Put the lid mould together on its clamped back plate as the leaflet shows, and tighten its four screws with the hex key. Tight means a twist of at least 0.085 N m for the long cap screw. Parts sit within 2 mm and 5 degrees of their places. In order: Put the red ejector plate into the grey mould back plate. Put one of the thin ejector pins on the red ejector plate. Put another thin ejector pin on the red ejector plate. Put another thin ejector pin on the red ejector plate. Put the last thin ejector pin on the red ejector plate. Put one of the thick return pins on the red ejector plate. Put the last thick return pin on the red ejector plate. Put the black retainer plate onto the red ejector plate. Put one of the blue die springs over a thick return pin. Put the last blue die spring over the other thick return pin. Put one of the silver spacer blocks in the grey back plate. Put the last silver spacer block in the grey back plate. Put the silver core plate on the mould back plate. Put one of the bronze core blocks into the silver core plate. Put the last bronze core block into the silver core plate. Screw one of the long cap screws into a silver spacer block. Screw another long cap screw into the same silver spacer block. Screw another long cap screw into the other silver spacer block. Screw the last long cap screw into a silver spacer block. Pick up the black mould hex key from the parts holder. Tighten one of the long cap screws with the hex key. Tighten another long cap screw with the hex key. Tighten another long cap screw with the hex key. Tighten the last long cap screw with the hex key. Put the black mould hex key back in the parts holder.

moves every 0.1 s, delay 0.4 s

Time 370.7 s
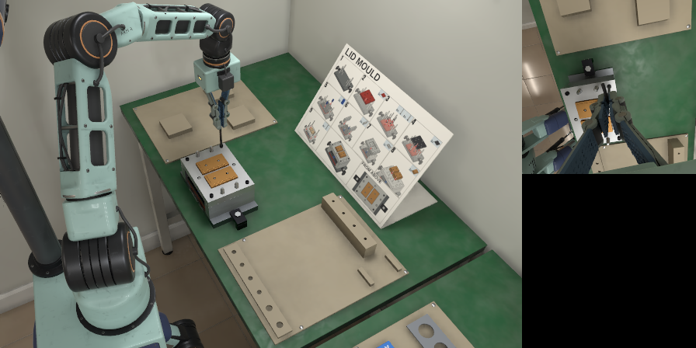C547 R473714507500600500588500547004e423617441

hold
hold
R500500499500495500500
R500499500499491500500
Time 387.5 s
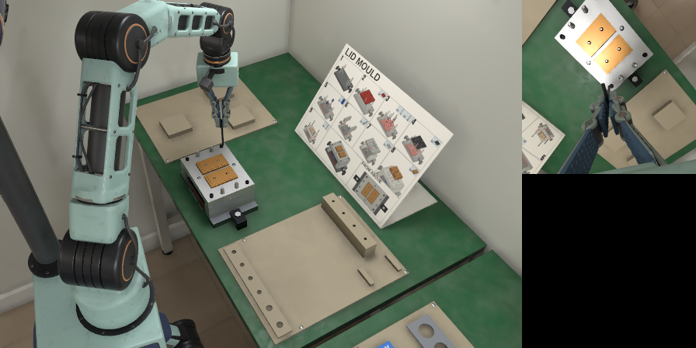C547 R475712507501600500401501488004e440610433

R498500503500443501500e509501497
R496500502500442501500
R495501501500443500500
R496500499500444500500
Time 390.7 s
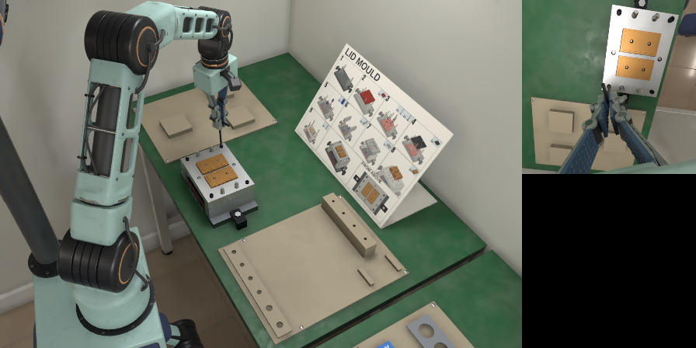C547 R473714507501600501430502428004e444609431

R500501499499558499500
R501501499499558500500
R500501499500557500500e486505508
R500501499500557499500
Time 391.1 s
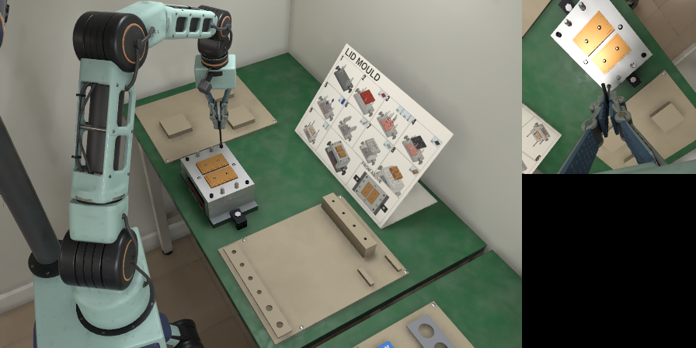C547 R473714507502600500400502508004e439610434

R500501499499558499500
R500501499499557500500
R500501499499557500500
R500501499499557499500e484508509
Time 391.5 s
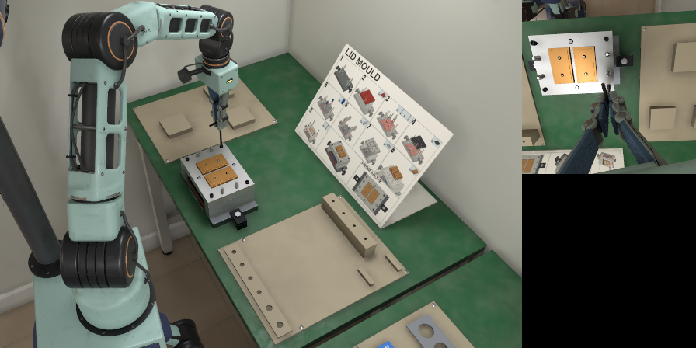C547 R474714507500600500442500582004e434612436

R500501499499557499500
R500501499500558499500
R500501500499557499500
R500501500499553499500
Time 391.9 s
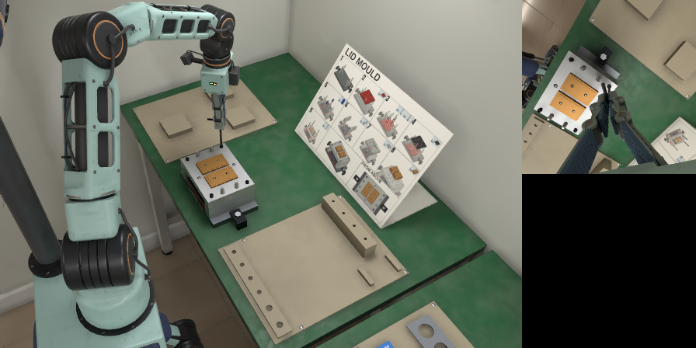C547 R474715507499600499525501597004e429614439

R500501500499533499500e488508505
R500501499500512499500
hold
hold
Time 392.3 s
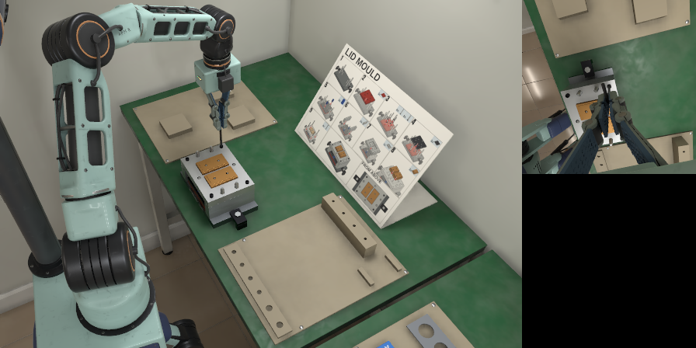C547 R474715507499600500590501544004e422617442

R500500500499495500500
R500499500499491500500
R500497500500493500500
R500495499500494500500
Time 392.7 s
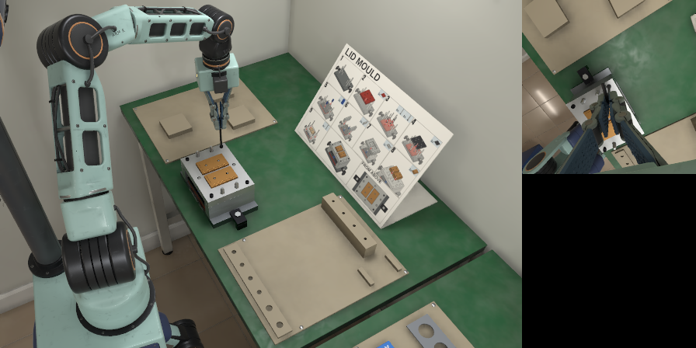C547 R473715507500600500597500525004e419619443

R500495500500482500500
R500497501500466500500
R500498500499455501500
R499499499499449501500
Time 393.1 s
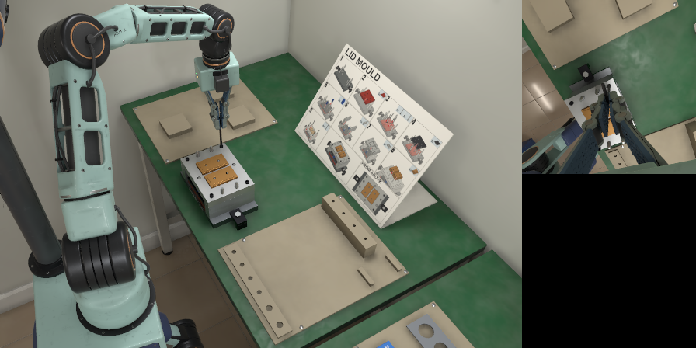C547 R473714507500600500594500534004e420618442

R499500499500446500500e510493493
R500500498500446500500
R500500499500445501500
R502500499500444501500
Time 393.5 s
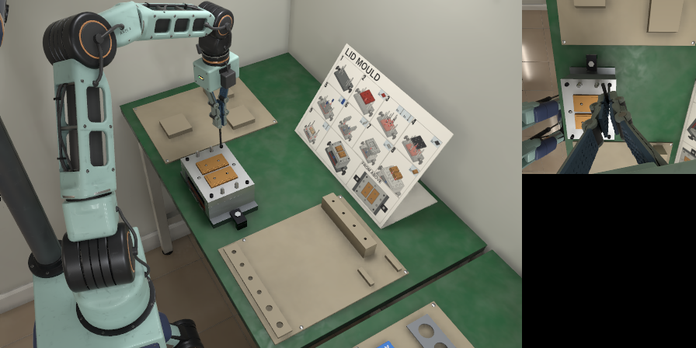C547 R473713507500600499563501578004e424616440

R502500499500445501500
R502500499499446500500e510496496
R502500500500445500500
R502500501500445501500
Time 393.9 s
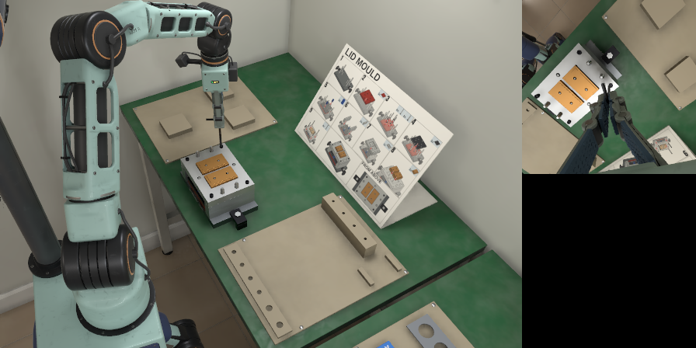C547 R473713506501600499485501599004e429613437

R503500501499445501500
R503500502499445500500e511500498
R502500503500445500500
R501499504500445501500
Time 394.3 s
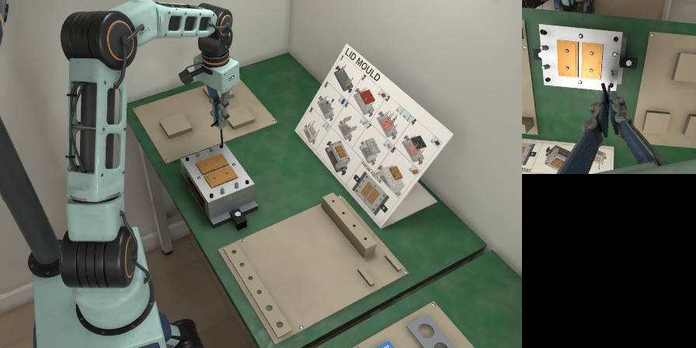C547 R474713506502600500417501556004e434610434

R500500504500446501500
R499501504500445501500
R497500503500446501500e509500498
R497500502500448500500
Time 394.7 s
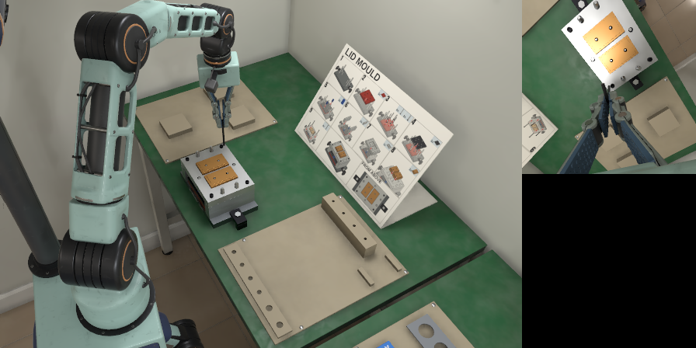C547 R475713507502600500403502476004e440610433

R497500502500460500500
R499500501500475500500
R500500500500488501500
R499500500500496501500
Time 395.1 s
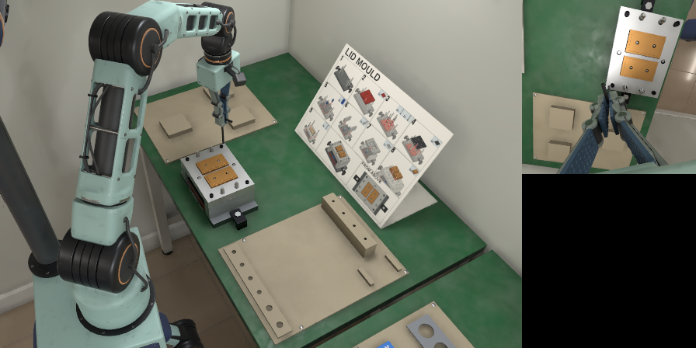C547 R475713509501600501452501413004e445610432

hold
hold
R499500496500499499500
R498500493500497499500
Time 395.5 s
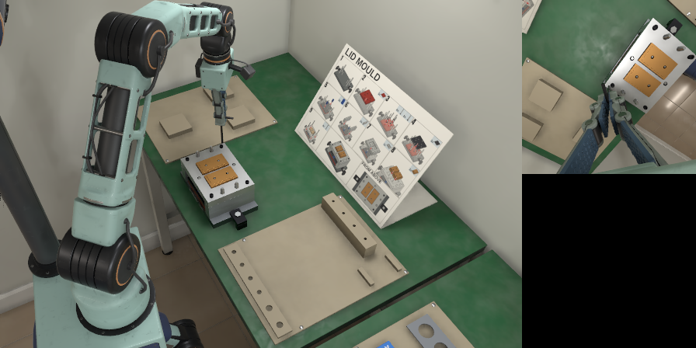C547 R474713509500600501483501401004e448610431

R498501495
R499502498
R500504500
R500505500500501500500
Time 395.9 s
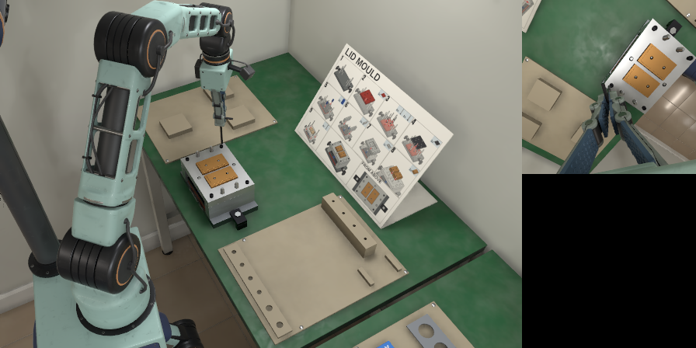C547 R474713508501600501484501401004e448610431

R500504500500506500500
R500502500500514500500
R500501500500531500500
R500501500500548499500
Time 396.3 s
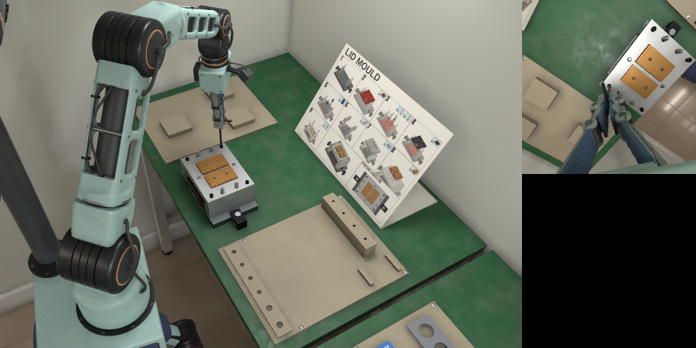C547 R473714507501600501486501401004e447609430

R499501500500555499500e484501506
R500501500500557499500
R500501500500558499500
R500501500500557499500
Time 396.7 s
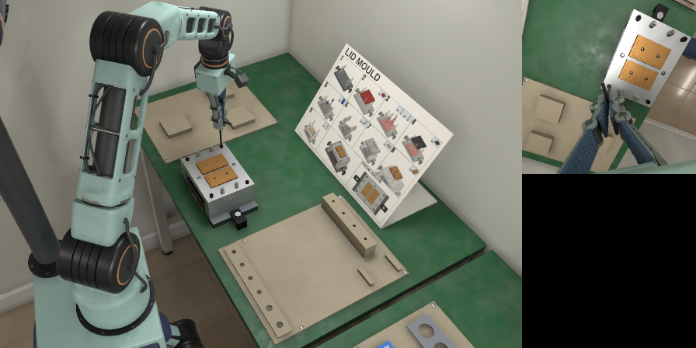C547 R473714507501600501453501412004e446609431

R500501500500557499500
R500501500500557499500e486504507
R500501500500558499500
R500501500500554499500
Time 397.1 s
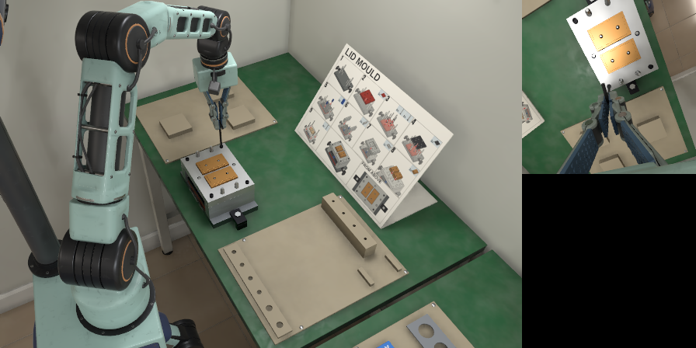C547 R473714507502600500402502479004e440610433

R500501500500541500500
R500501500500527500500
R500501500500520500500
R500501500500519500500e493503504
